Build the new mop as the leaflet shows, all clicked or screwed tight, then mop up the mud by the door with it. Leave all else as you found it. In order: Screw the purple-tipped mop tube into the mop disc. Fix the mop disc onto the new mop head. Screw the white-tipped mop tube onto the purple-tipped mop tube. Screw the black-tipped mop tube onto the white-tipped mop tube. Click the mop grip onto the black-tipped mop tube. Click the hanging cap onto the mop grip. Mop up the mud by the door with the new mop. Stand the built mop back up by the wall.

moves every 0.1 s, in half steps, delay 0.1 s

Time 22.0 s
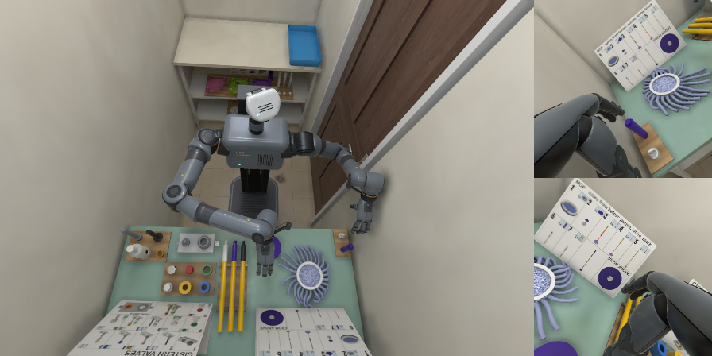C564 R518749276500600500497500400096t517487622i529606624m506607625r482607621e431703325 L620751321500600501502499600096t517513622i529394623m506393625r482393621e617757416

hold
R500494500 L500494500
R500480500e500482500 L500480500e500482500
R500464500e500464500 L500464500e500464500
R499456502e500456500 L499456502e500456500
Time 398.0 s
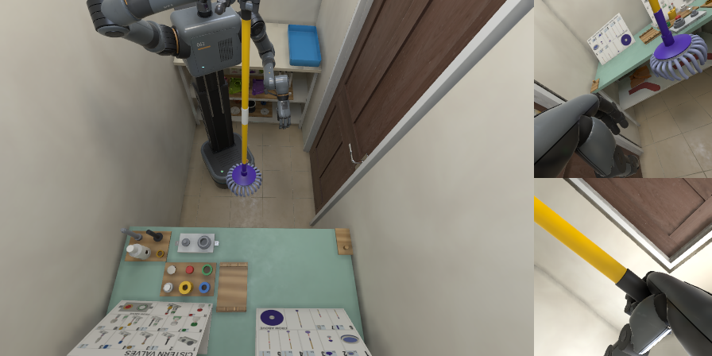C564 R497566379514498401599502514032t517490623i524539566m506539566r487536560e391608431 L539759466500600499475501597044t517483623i526423624m506423625r485422621e517726574

B540500499
B529500500
B515500500
B513500501
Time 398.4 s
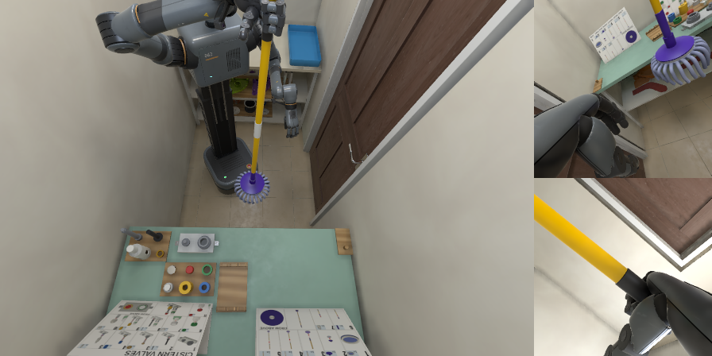C564 R511569358515500401599502515033t517490623i524540566m506539566r487536560e400608416 L550761449499600501474499597044t517483623i526423624m506423625r485422621e525726560

B524500504
B536500506
B541500505
B536500504
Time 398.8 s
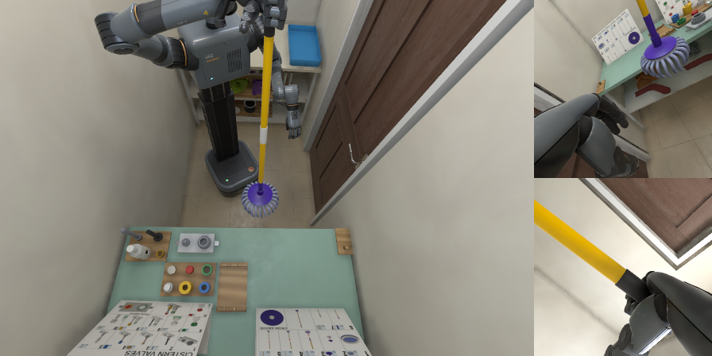C564 R512564359516496401599501516033t517490623i524540566m506539566r487536560e407608404 L553758445500600499473501596044t517483623i526423624m506423625r485422621e531726550

B522500502
B513500501
B518500502
B532500505
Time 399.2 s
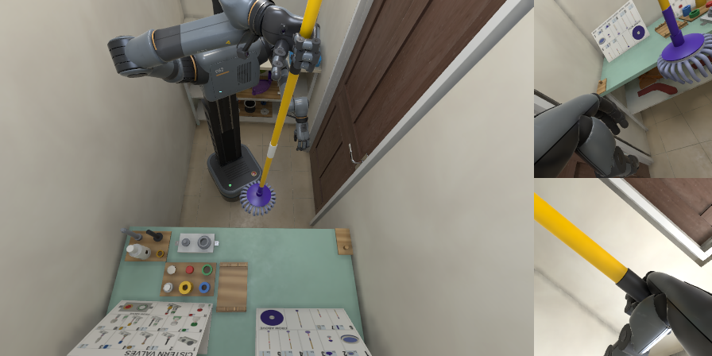C564 R525570338516501401599503516032t517490623i524539566m506539566r487536560e411607396 L562761430499600501472498596044t517483623i526423624m506423625r485422621e534725544

B540500506
B538500505
B528500504
hold
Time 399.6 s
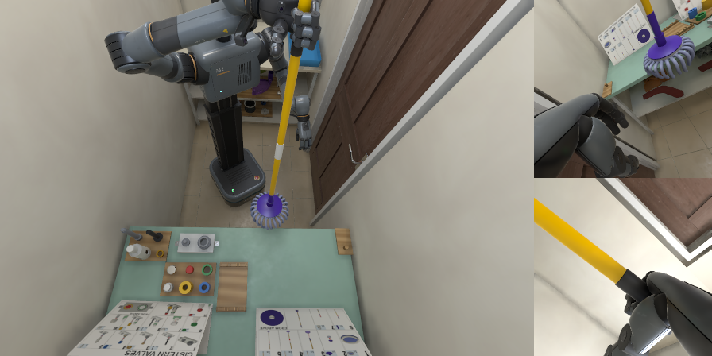C564 R529565337518497402598501518033t517490623i524540566m506539566r487536560e422608382 L567759425500600499471501596044t517483623i526423624m506423625r485422621e542726531

hold
hold
hold
hold
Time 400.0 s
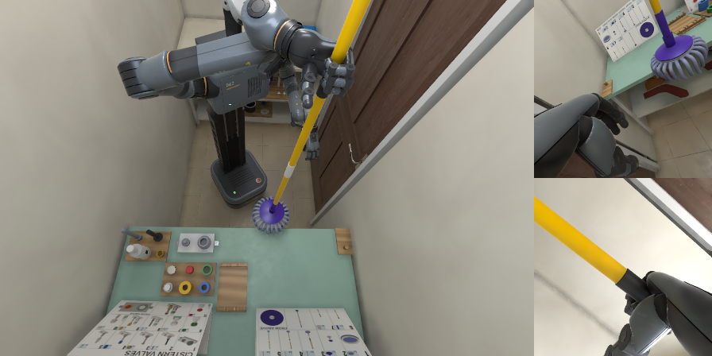C564 R536569325518500402598503518033t517490623i524540566m506539566r487536560e418607383 L572760417499600501471498596044t517483623i526423624m506423625r485422621e540724534

hold
hold
hold
hold
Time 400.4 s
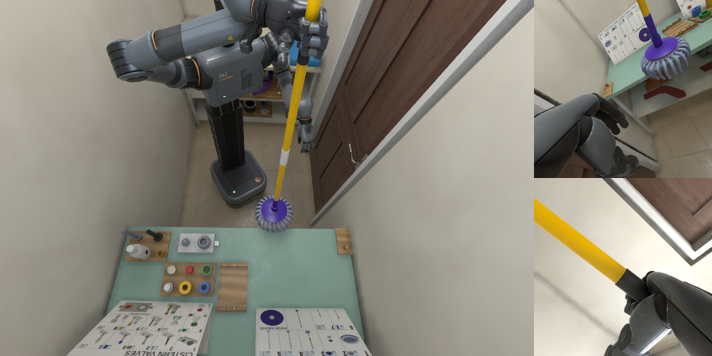C564 R527562341518495402598500518033t517490623i524540566m506539566r487536560e421608382 L566757426501600498471502596044t517483623i526423624m506423625r485422621e542726531

hold
R501498490 B500500500
R479476535 B502500500
B513500502
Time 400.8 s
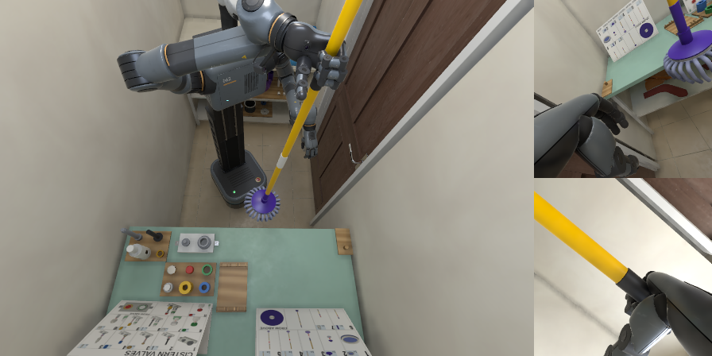C564 R535569327518501402598503518032t517490623i524539566m506539566r487537561e423608382 L571761419499600501471499596044t517483623i526423624m506423625r485422621e543726530

B529500504
R512506487504500499500 B540500505
B542500505
B533500504
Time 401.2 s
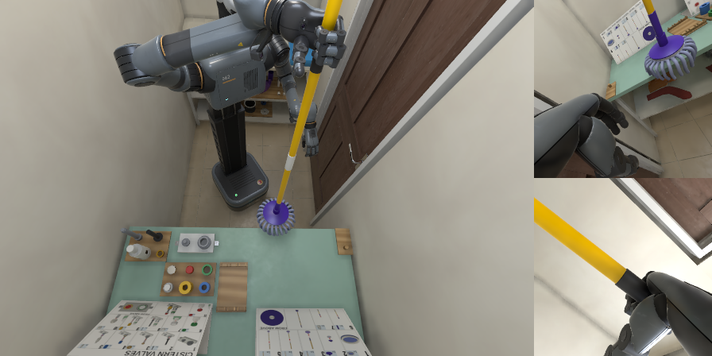C564 R539565326520497402598501520033t517490623i524540566m506539566r487536560e431608369 L576759414500600499470501595044t517483623i526423624m506423625r485422621e550726519

B517500502
B512500501
B522500502
B535500505
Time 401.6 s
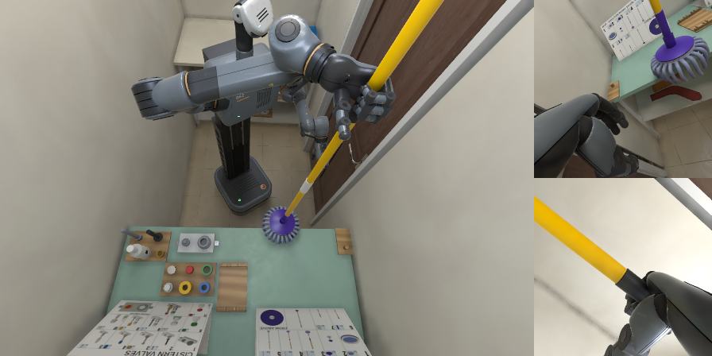C564 R551569308520500402598502520033t517490623i524539566m506539566r487536560e433607362 L584761401499600501469498595044t517483623i526423624m506423625r485422621e551724516

B540500506
B535500505
B523500503
hold
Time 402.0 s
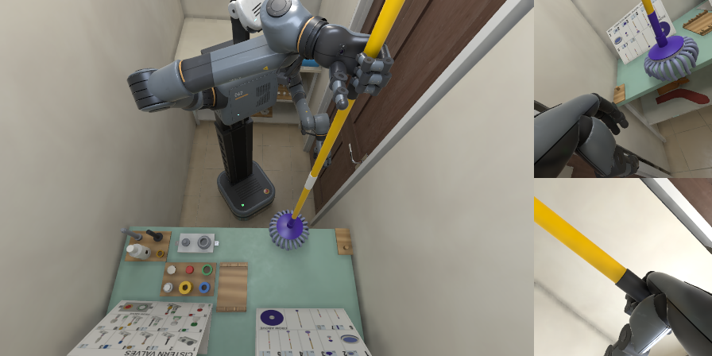C564 R554564308521497402598501521033t517490623i524539566m506539566r487536560e446608349 L589758396500600499468501595044t517483623i526423624m506423625r485422621e561726501

B503500501
B503500500
B505500500
B506500500
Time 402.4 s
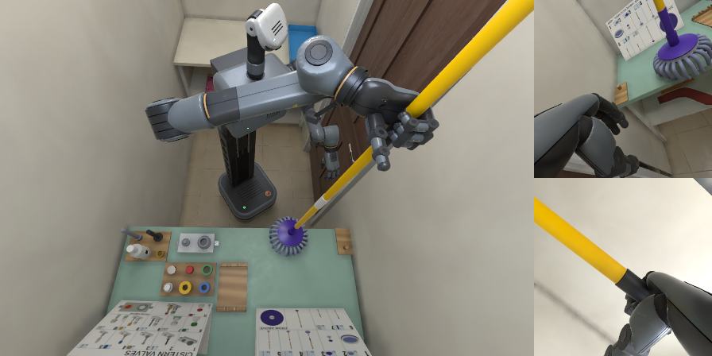C564 R563569294521500402598502521032t517490623i524539566m506539566r487537560e444607348 L595761388498600501467498595044t517483623i526423624m506423625r485422621e560725503

B507500501
B508500501
B511500502
B512500502
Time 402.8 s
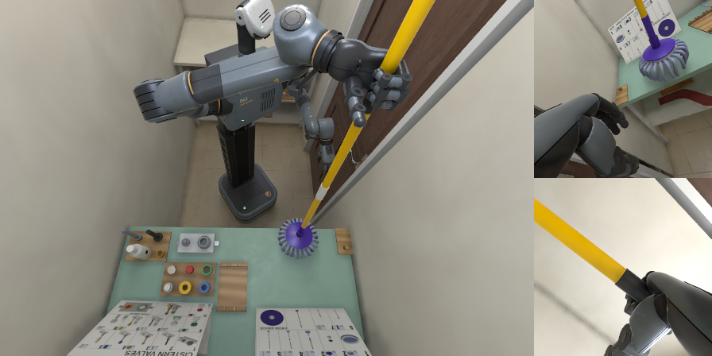C564 R556563306522496403598500522033t517490623i524540566m506539566r487536560e449608344 L592758393501600498467502594044t517483623i526423624m506423625r485422621e563726497

B511500501
B509500501
B507500501
B506500501
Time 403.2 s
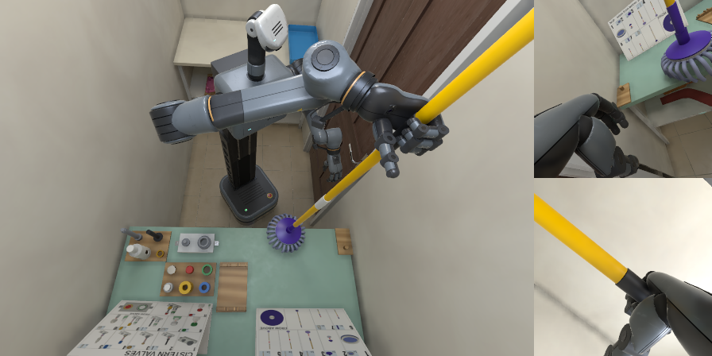C564 R566568292522500402598502522032t517490623i524539566m506539566r487537560e452608340 L598760384499600501467499594044t517483623i526423624m506423625r485422621e566726494

B504500501
hold
hold
hold
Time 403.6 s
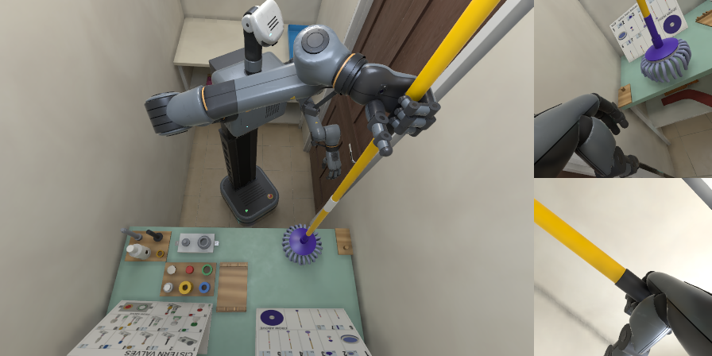C564 R564566296522497403597501522033t517490623i524540567m506539566r487536560e453608339 L597759386500600499467500594044t517483623i526423624m506423625r485422621e566726493

B502500500
hold
B502500500
B503500500
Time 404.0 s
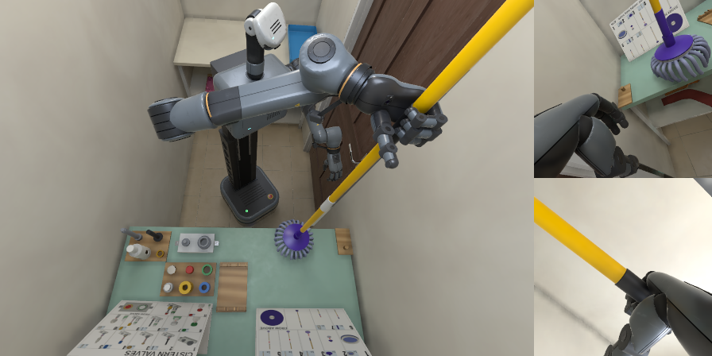C564 R565567294522499403597501522032t517490623i524539566m506539566r487537560e453608339 L598760385500600500467500594044t517483623i526423624m506423625r485422621e567726492

B504500500
B504500500
B505500501
B505500501
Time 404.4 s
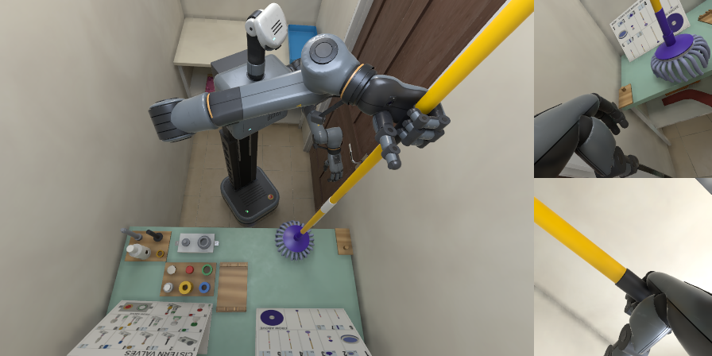C564 R566567292522499403597502522032t517490623i524539566m506539566r487537560e454608338 L599760383499600500467500594044t517483623i526423624m506423625r485422621e567726491

B505500501
B505500500
B505500501
B505500501
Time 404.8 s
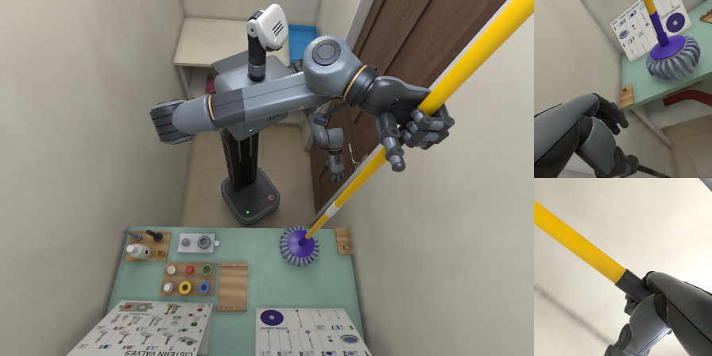C564 R567566291523498403597501523033t517490623i524540566m506539566r487536560e456608335 L600760382500600500466500594044t517483623i526423624m506423625r485422621e569726489

B505500501
B505500500
B505500500
B505500500
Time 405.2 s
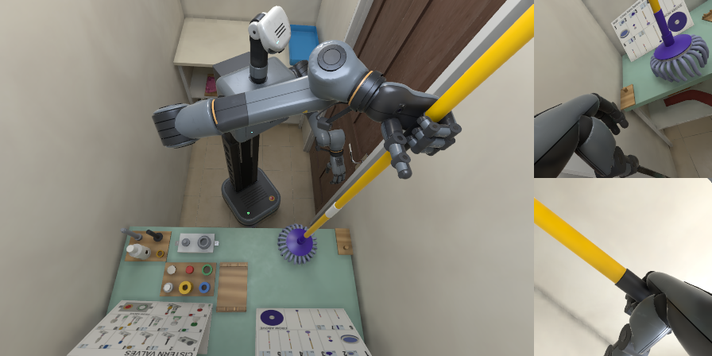C564 R569567289523499403597501523032t517490623i524539566m506539565r487537560e457608334 L602760380500600500466500594044t517483623i526423624m506423625r485422621e570726488

B504500501
B503500501
B503500501
hold
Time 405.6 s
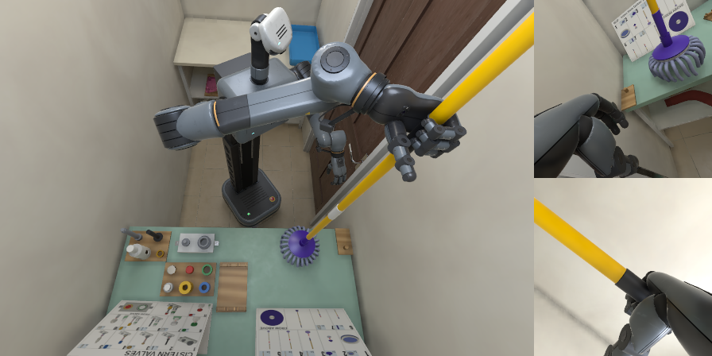C564 R570567288523499403597501523033t517490623i524539566m506539565r487537560e458608332 L603760379500600500466500594044t517483623i526423624m506423625r485422621e571726486

B502500500
hold
hold
hold
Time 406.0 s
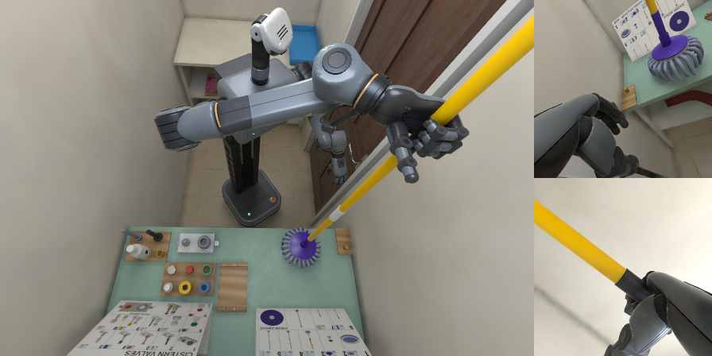C564 R571567287523498403597501523033t517490623i524539566m506539565r487537560e458608331 L603760379500600500466500594044t517483623i526423624m506423625r485422621e571726486

hold
hold
hold
hold
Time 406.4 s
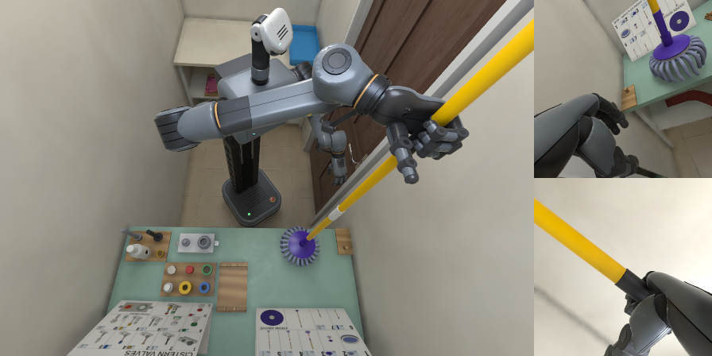C564 R571567287523499403597501523033t517490623i524539566m506539565r487537560e458608332 L603760379500600500466500594044t517483623i526423624m506423625r485422621e571726486

hold
hold
hold
hold
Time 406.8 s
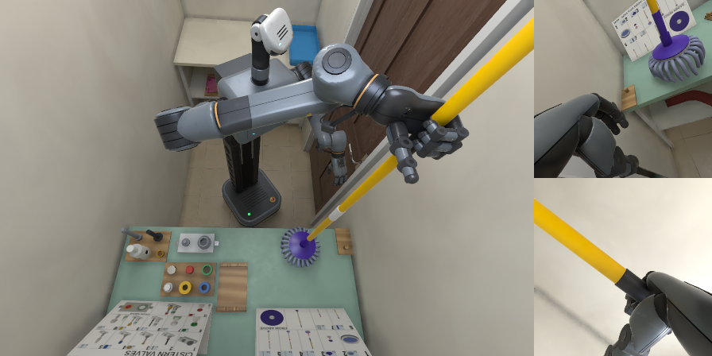C564 R571567287523498403597501523033t517490623i524539566m506539566r487537560e458608332 L603760379500600500466500594044t517483623i526423624m506423625r485422621e571726486

hold
hold
hold
hold
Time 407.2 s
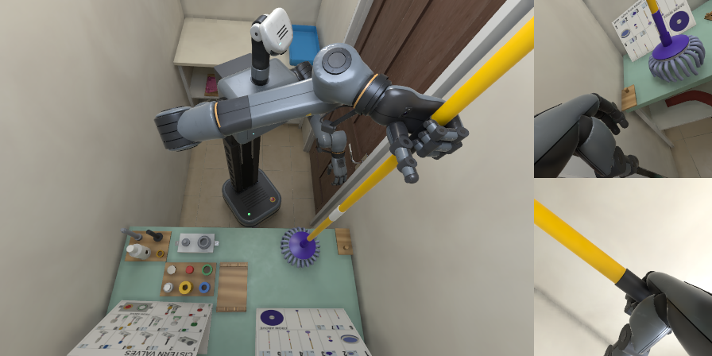C564 R571567287523498403597501523033t517490623i524539566m506539565r487537560e458608332 L603760379500600500466500594044t517483623i526423624m506423625r485422621e571726486

hold
hold
hold
hold
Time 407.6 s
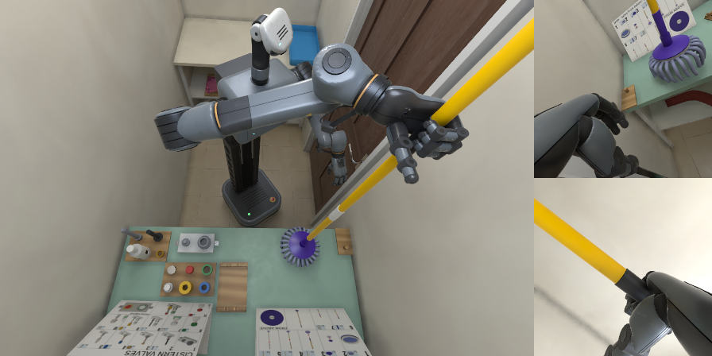C564 R571567287523499403597501523033t517490623i524539566m506539565r487537560e458608332 L603760379500600500466500594044t517483623i526423624m506423625r485422621e571726486

hold
hold
hold
hold
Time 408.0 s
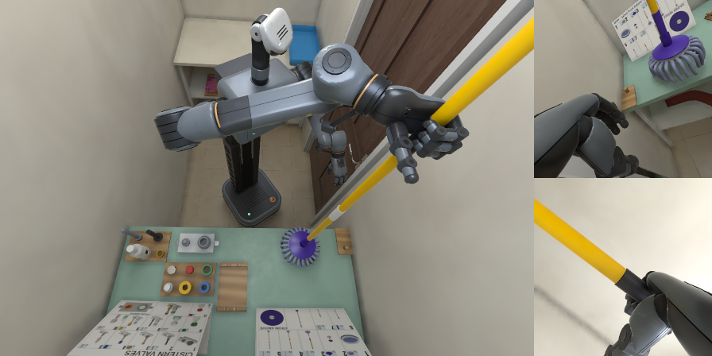C564 R571567287523499403597501523033t517490623i524539566m506539565r487537560e458608332 L603760379500600500466500594044t517483623i526423624m506423625r485422621e571726486

hold
hold
hold
hold
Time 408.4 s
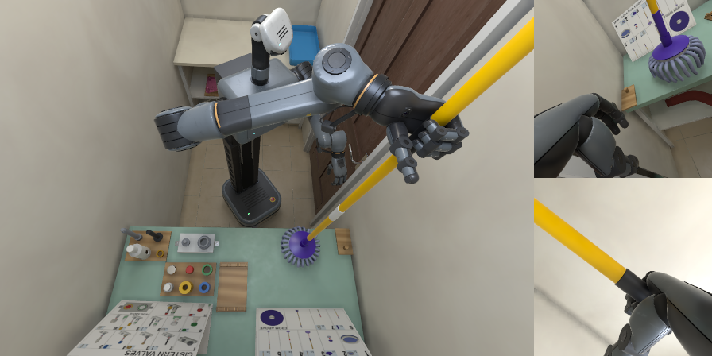C564 R571567287523499403597501523033t517490623i524539566m506539565r487537560e458608332 L603760379500600500466500594044t517483623i526423624m506423625r485422621e571726486

hold
hold
hold
hold
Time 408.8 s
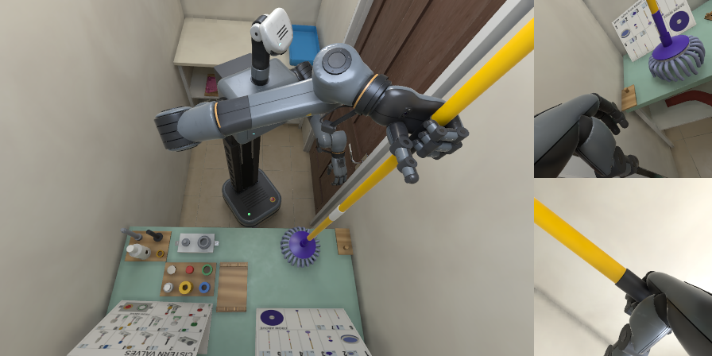C564 R571567287523499403597501523033t517490623i524539566m506539565r487537560e458608332 L603760379500600500466500594044t517483623i526423624m506423625r485422621e571726486

hold
hold
hold
hold
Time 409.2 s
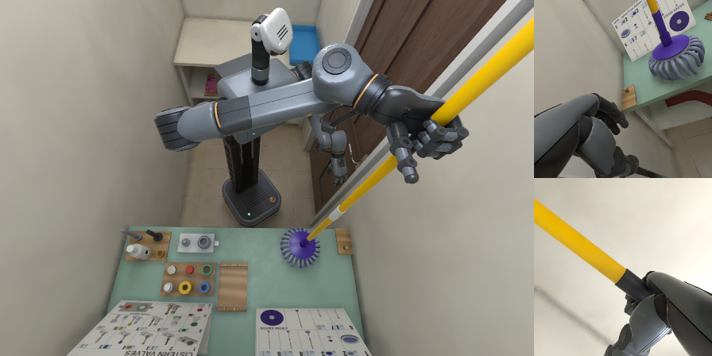C564 R571567287523498403597501523033t517490623i524539566m506539565r487537560e458608332 L603760379500600500466500594044t517483623i526423624m506423625r485422621e571726486

hold
hold
hold
hold
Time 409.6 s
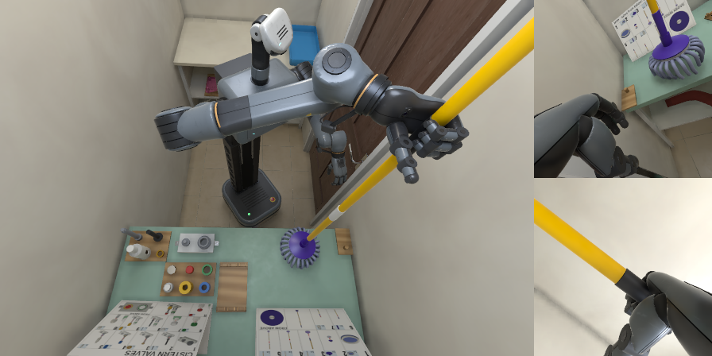C564 R571567287523498403597501523033t517490623i524539566m506539566r487537560e458608332 L603760379500600500466500594044t517483623i526423624m506423625r485422621e571726486

hold
hold
hold
hold
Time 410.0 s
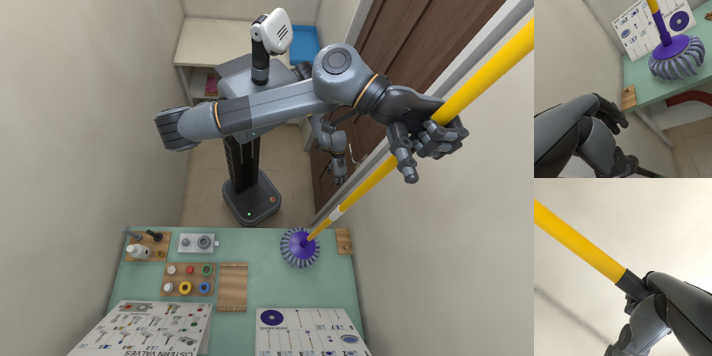C564 R571567287523498403597501523033t517490623i524539566m506539566r487537560e458608332 L603760379500600500466500594044t517483623i526423624m506423625r485422621e571726486

hold
R474500490502512501500
R450504478502522499500
R439506475502528499500
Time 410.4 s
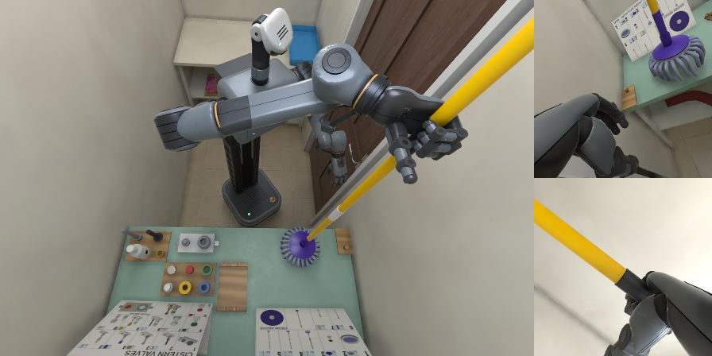C564 R569567286520499402598501520033t517490623i524540566m506539565r487536560e458608331 L603760379499600500466500594044t517483623i526423624m506423625r485422621e571726486

R437508472502528501500
R437506472502528501500
R441506474502528499500
R443506474502528499500e484500505
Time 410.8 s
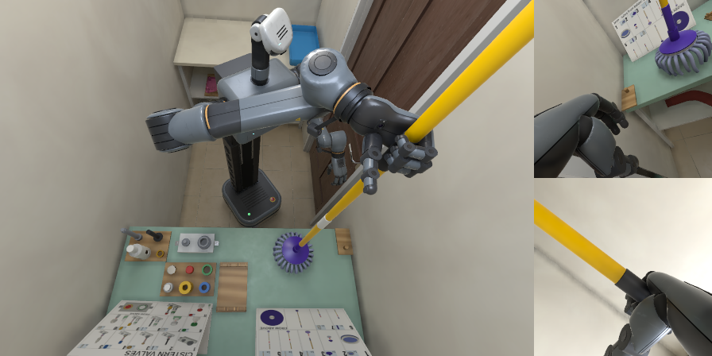C564 R553569279497499400600500497033t517490623i524539566m506539565r487537560e452610331 L603760379500600500466500594044t517483623i526423624m506423625r485422621e571726486

R445508475504528499500e484500505
R450512478504524499500e487502502
R460520486503518497500e486506498
R476532490502512499500e485510495
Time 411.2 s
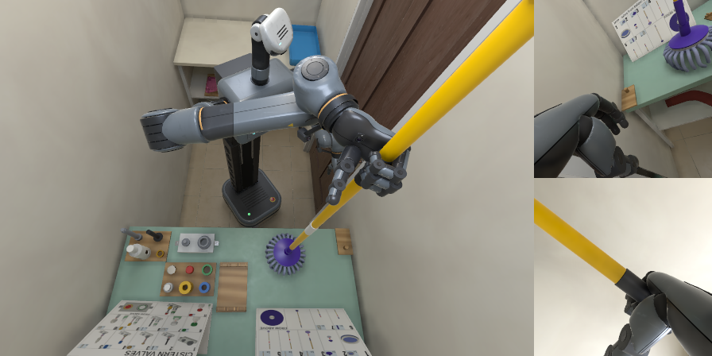C564 R543572274481500402598499481033t517490623i524539566m506539565r487537560e449610332 L603760379500600500466500594044t517483623i526423624m506423625r485422621e571726486

R489540496e485512495
R498546499e487512496
R499542502502502499500
R501526504
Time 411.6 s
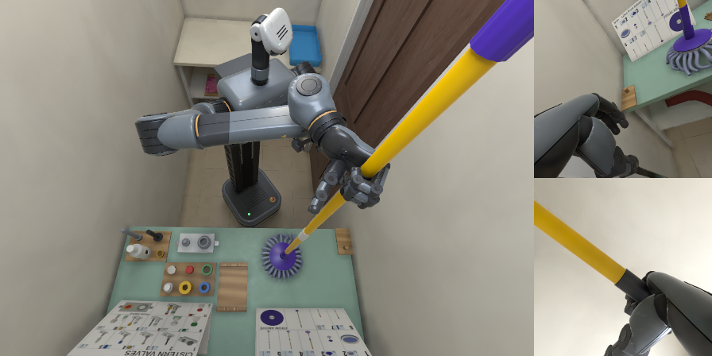C564 R539580272476500403597499476032t517490623i524539566m506539565r487537560e446613331 L603760379500600500466500594044t517483623i526423624m506423625r485422621e571726486

hold
hold
R499496502505500497500
hold
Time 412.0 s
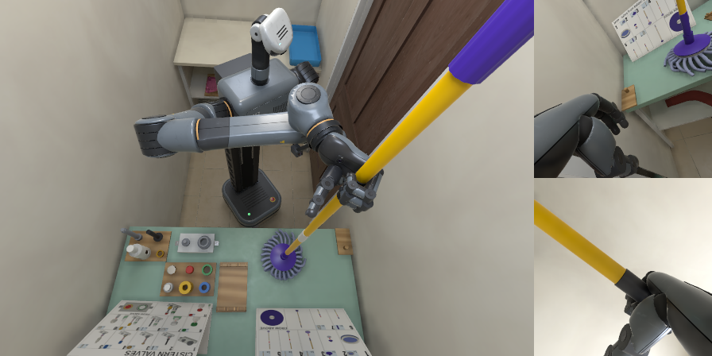C564 R540584273475500403597499475032t517490623i524539566m506539566r487537560e445613330 L603760379500600500466500594044t517483623i526423624m506423625r485422621e571726486

R499498502503500497500
hold
hold
hold
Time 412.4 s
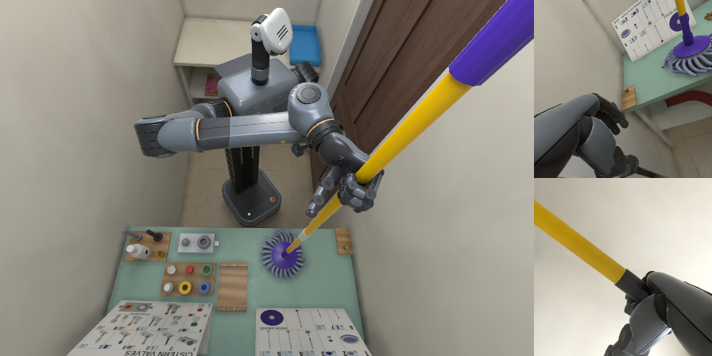C564 R540584273475501403597498475032t517490623i524539566m506539566r487537560e445614330 L603760379500600500466500594044t517483623i526423624m506423625r485422621e571726486

R499500504
R499504504
R499508502
R499508502
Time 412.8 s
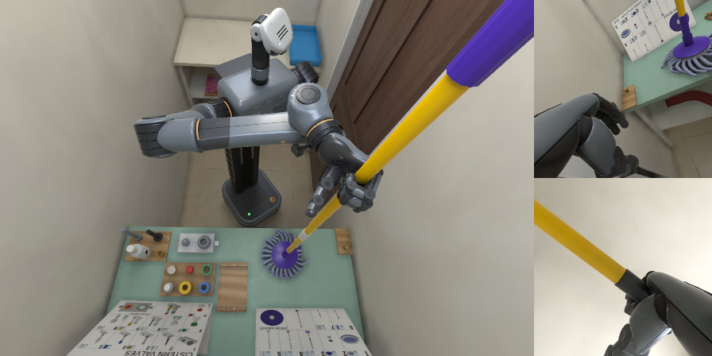C564 R540585273475501403597498475032t517490623i524539566m506539566r487537560e445614330 L603760379500600500466500594044t517483623i526423624m506423625r485422621e571726486

R499508502
R499508502
R499510502
R499510502
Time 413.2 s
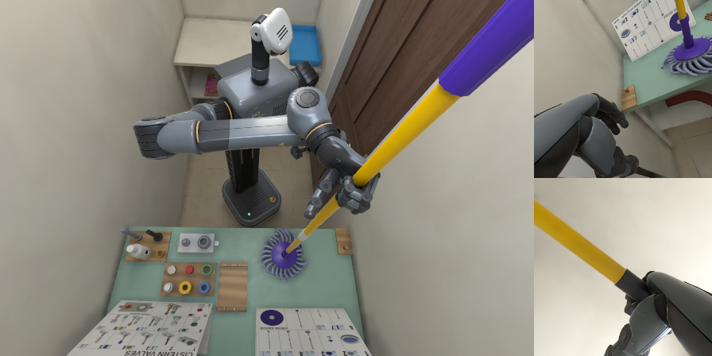C564 R539587273475501403597498475032t517490623i524539566m506539566r487537560e444615329 L603760379500600500466500594044t517483623i526423624m506423625r485422621e571726486

R499498502
hold
hold
hold
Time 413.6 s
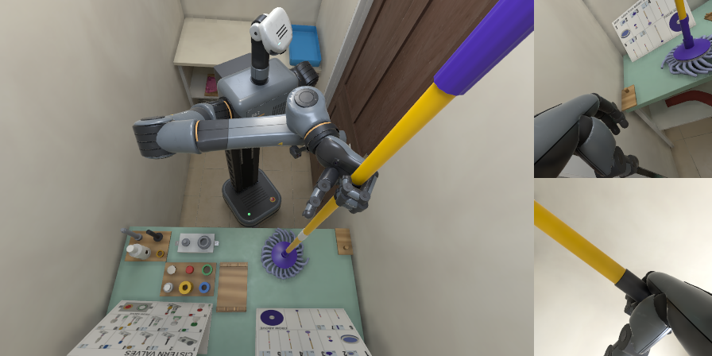C564 R539587273475501403597498475032t517490623i524539566m506539566r487537560e444615329 L603760379500600500466500594044t517483623i526423624m506423625r485422621e571726486

hold
hold
hold
hold
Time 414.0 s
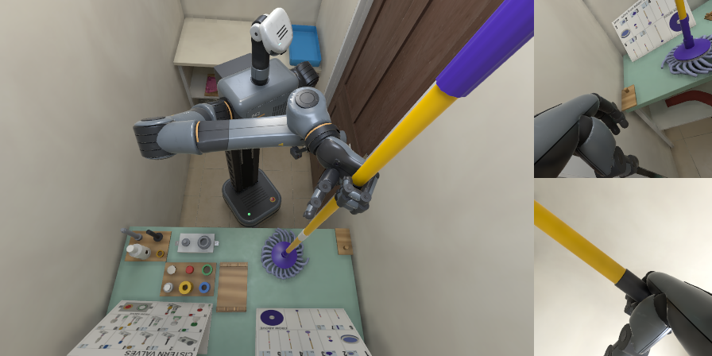C564 R539587273475501403597498475032t517490623i524539566m506539566r487537560e444615329 L603760379500600500466500594044t517483623i526423624m506423625r485422621e571726486

R502500499498500499500t500506501i500497508m500498509r501497511
Rt500511501i499503537m500505542r500507545
Rt500514500i501532556m500524557r499530559
Rt500511500i502536545
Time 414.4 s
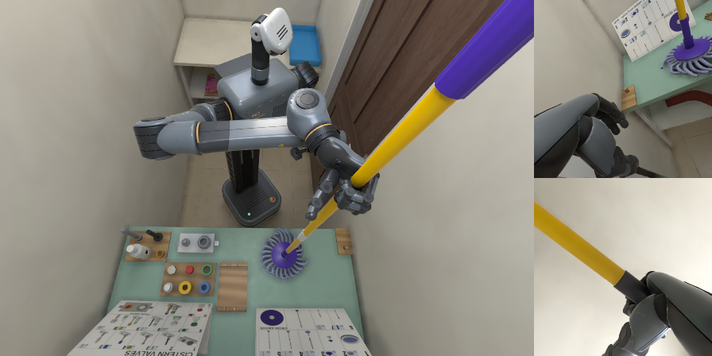C564 R540587273475500403597498475022t517498624i523536591m506536593r488534590e444615329 L603760379500600500466500594044t517483623i526423624m506423625r485422621e571726486

Rt500501500i502528520m500523519r498523518
Rt500503501i500503503m500505503r500506503
Rt500504501i500495500m500499500
Rt500506500i499494499m500497499r500499500
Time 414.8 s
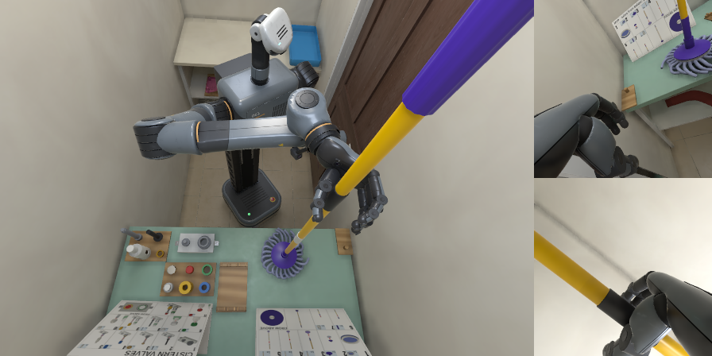C564 R540587273475500403597498475043t517505624i525567624m506562624r486564621e444615329 L603760379500600500466500594044t517483623i526423624m506423625r485422621e571726486

Rt500507500i500495499m500497500
Rt500507500i500495499
Rt500511499i499491499m500498500r500499500
Rt501513498r500499500
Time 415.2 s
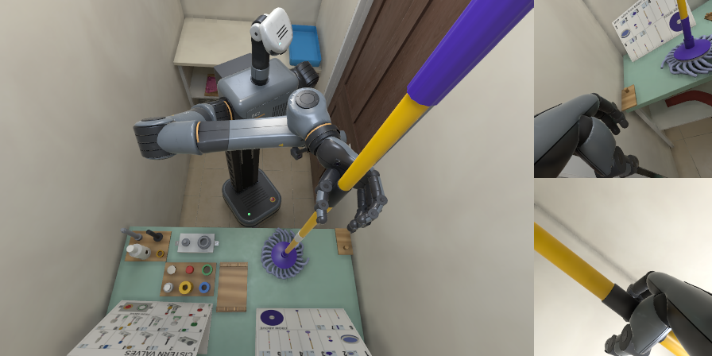C564 R540587273475500403597498475030t517513624i525560623m506559624r486563621e444615329 L603760379500600500466500594044t517483623i526423624m506423625r485422621e571726486

Rt501513497i500494499m500499499r500498500
Rt501511498m500499499
Rt500508498i500498499m500499499r500498499
Rt500506499i500498499m500499500
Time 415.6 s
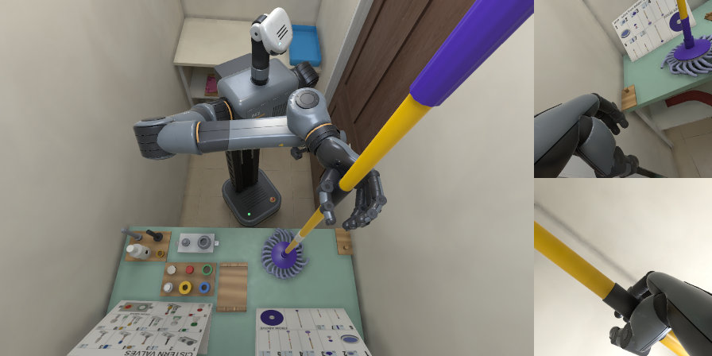C564 R540587273475500403597498475012t518527622i524554622m506558623r486561621e444615329 L603760379500600500466500594044t517483623i526423624m506423625r485422621e571726486

Rt500505499i500498499m500499500r500498500
Rt500504499m500499500r500499500
Rt500505499i500498500
Rt500505499i500498500m500499500
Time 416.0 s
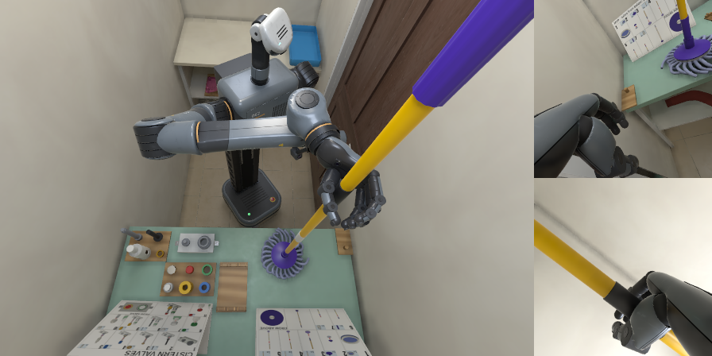C564 R540587273475500403597498475004t518534621i524551621m506556623r486559620e444615329 L603760379500600500466500594044t517483623i526423624m506423625r485422621e571726486

Rt500505498i500498499m500499499
Rt501505498i500498499m500499499
Rt499495504i501511503m500506502r500503501
hold
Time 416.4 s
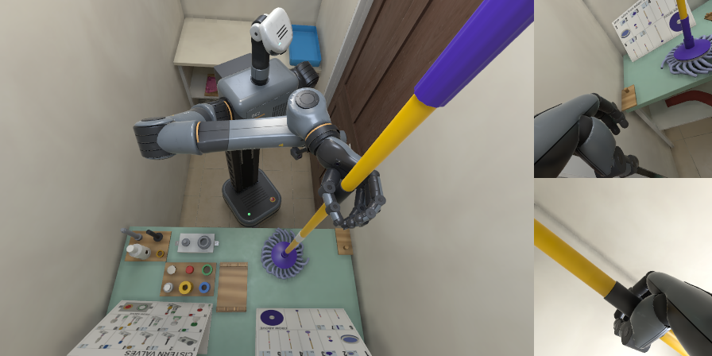C564 R540587273475500403597498475000t518538619i524551621m506555622r486559620e444615329 L603760379500600500466500594044t517483623i526423624m506423625r485422621e571726486

Ri501509503
hold
R500504500
R504526501501498502500
